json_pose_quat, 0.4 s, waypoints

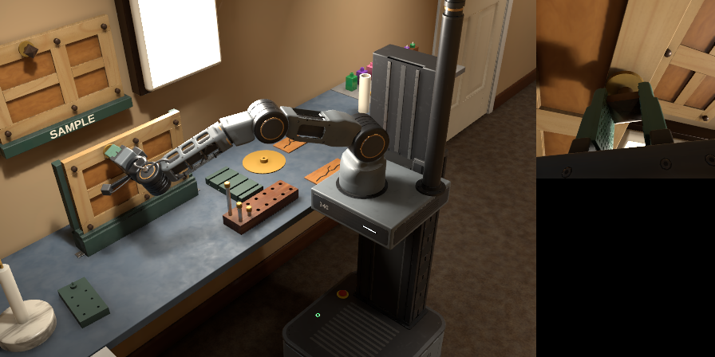R 608 -466 1117, 0 -100 0, 47 0 88, 27. Base. Camera 1268 873 1964, -57 -61 -56, -71 71 -5
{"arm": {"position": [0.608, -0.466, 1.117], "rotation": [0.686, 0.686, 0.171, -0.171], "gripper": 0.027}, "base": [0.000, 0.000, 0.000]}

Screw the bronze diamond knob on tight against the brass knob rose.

{"arm": {"position": [0.606, -0.469, 1.117], "rotation": [0.697, 0.694, -0.128, 0.129], "gripper": 0.000}}
